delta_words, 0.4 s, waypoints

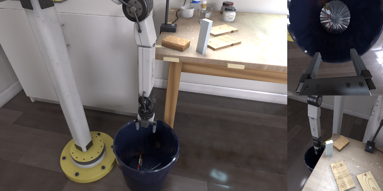R 11 672 583, 0 100 0, 98 0 -21, 68. Camera 1109, 0 63 78, 100 0 0

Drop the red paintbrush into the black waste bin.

R left 6 up 72 near 24 tipaway 0
